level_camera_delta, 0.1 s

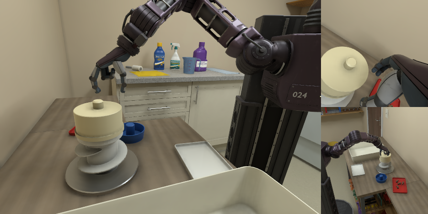R -139 118 463, 0 100 -2, -100 0 -9, 56, tips 13 5 104, 20 73 105, 6 73 105, -9 34 56, -19 34 49. Base. Camera 1139, 1 34 94, 100 -4 0

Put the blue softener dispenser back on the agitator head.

R505502519501481501501t500500500i500500500m500501500r500500500l500500500 B500500500
